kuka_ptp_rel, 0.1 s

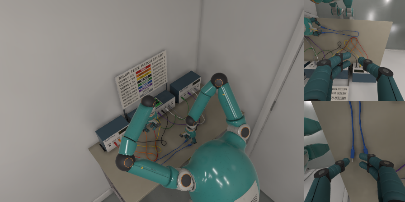R joints 166 40 -133 137 120 -34 98, 305 -81 907, 1 -2 -100, 99 -15 1, 22, tips 0 -20 145, 12 19 147, -12 19 147. L joints 156 76 -83 102 132 -110 -23, 372 186 1222, 6 1 -100, 0 100 1, 16, tips 0 17 145, 12 -16 146, -12 -17 147. Torso joints 412. Base. Camera -299 598 2305, 57 -37 -74, -62 -78 -8

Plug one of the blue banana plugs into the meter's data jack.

R: PTP_REL {A1 -0.54, A2 -0.35, A3 0.12, A4 0.03, A5 -1.00, A6 0.27, A7 1.78}
R: GRIP(22.3)
